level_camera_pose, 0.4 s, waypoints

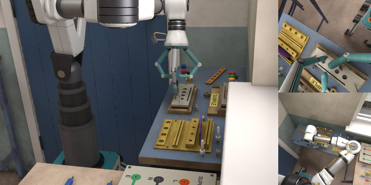R 90 510 1142, -8 94 -34, 23 35 91, 8, tips 0 0 200, 13 8 146, -14 8 146. Base. Camera 569, -3 41 91, 100 7 0
R523627535492594466523535591008t500500500i500500500m500500500 B500500500

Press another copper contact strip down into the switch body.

R524622539492594467524534591009
